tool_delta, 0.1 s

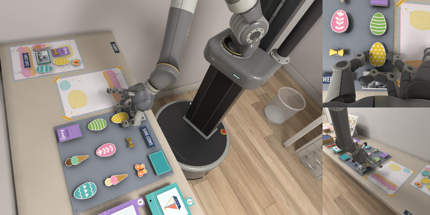R -19 778 504, -50 84 -22, -42 -2 91, 47, tips 0 -33 177, 30 124 157, 0 37 179, -30 -25 119. Camera 1631, 14 80 59, 98 -18 0

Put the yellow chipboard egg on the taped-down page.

R508500487500500500485t500504498i500500500m500494499r500500500
